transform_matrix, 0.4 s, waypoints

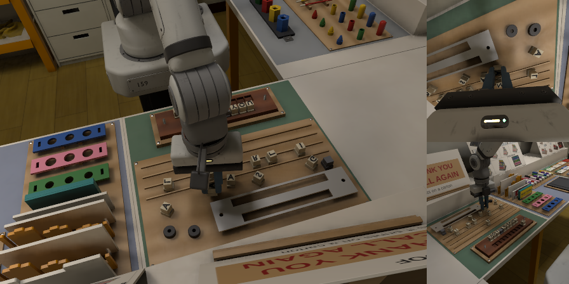R 584 44 835, 0 0 -100, -24 -97 0, 14. Camera 922 -12 1349, -64 13 -75, 27 96 -6
matrix: 0.971 -0.239 -0.003 0.584 -0.239 -0.971 0.002 0.044 -0.004 -0.001 -1.000 0.835; gripper: 0.014

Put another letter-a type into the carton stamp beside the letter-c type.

matrix: 1.000 0.004 -0.002 0.554 0.004 -1.000 0.002 0.044 -0.002 -0.002 -1.000 0.871; gripper: 0.000
